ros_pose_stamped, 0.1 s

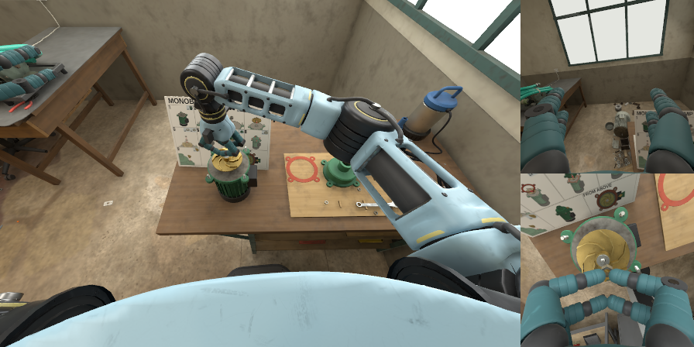R 462 78 269, 0 -1 -100, -41 -91 1, 3, tips 19 -9 108, 19 10 108, -19 7 108, -19 -7 108. L 477 427 527, 100 4 -7, 3 -99 -14, 112, tips 19 66 131, 19 -66 131, -19 -66 131, -19 66 131. Base. Camera 122 -2 674, 53 -4 -84, -8 -100 0
right_pose: {position: {x: 0.4623, y: 0.0784, z: 0.2688}, orientation: {x: 0.978, y: -0.209, z: 0.000, w: 0.003}}
right_gripper: {position: 0.0029}
right_thumb: {thumb_x: 0.0185, thumb_y: -0.0094, thumb_z: 0.1083}
right_index: {index_x: 0.0186, index_y: 0.0096, index_z: 0.1084}
right_middle: {middle_x: -0.0186, middle_y: 0.0065, middle_z: 0.1077}
right_ring: {ring_x: -0.0186, ring_y: -0.0065, ring_z: 0.1077}
left_pose: {position: {x: 0.4769, y: 0.4268, z: 0.5272}, orientation: {x: -0.731, y: 0.035, z: -0.678, w: 0.062}}
left_gripper: {position: 0.1117}
left_thumb: {thumb_x: 0.0186, thumb_y: 0.0661, thumb_z: 0.1310}
left_index: {index_x: 0.0186, index_y: -0.0661, index_z: 0.1310}
left_middle: {middle_x: -0.0186, middle_y: -0.0661, middle_z: 0.1310}
left_ring: {ring_x: -0.0186, ring_y: 0.0661, ring_z: 0.1310}
base: {forward: 0.0000, left: 0.0000, turn_left: 0.000}

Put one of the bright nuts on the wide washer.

right_pose: {position: {x: 0.4592, y: 0.0880, z: 0.2682}, orientation: {x: 0.981, y: -0.192, z: 0.004, w: 0.003}}
right_gripper: {position: 0.0000}
right_thumb: {thumb_x: 0.0185, thumb_y: -0.0081, thumb_z: 0.1072}
right_index: {index_x: 0.0186, index_y: 0.0060, index_z: 0.1061}
right_middle: {middle_x: -0.0186, middle_y: 0.0050, middle_z: 0.1065}
right_ring: {ring_x: -0.0186, ring_y: -0.0050, ring_z: 0.1065}
left_pose: {position: {x: 0.4770, y: 0.4264, z: 0.5273}, orientation: {x: -0.731, y: 0.036, z: -0.678, w: 0.061}}
left_index: {index_x: 0.0186, index_y: -0.0662, index_z: 0.1310}
left_middle: {middle_x: -0.0186, middle_y: -0.0662, middle_z: 0.1310}
